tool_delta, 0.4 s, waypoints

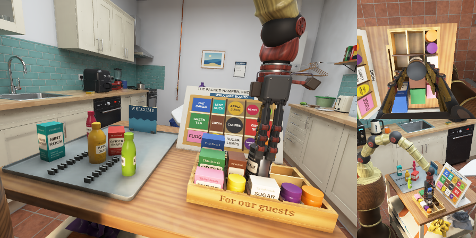R 226 154 412, 1 100 -1, -22 0 -98, 56. Base. Camera 288, 1 22 97, 100 -7 0

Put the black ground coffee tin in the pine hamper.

R501500529500500500513 B500500500
